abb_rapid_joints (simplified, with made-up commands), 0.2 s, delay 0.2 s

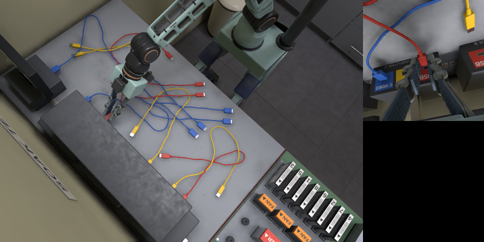R joints 17 29 8 90 6 27 -16, 710 -103 875, 58 0 -81, 0 100 0, 15. Torso joints 164. Base. Camera 851 229 1786, -31 -15 -94, -69 71 12
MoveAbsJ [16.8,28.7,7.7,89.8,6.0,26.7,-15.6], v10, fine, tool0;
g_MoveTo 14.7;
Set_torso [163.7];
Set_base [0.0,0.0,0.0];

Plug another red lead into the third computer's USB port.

MoveAbsJ [16.5,30.6,7.7,86.7,5.8,28.0,-15.7], v80, fine, tool0;
g_MoveTo 0.0;
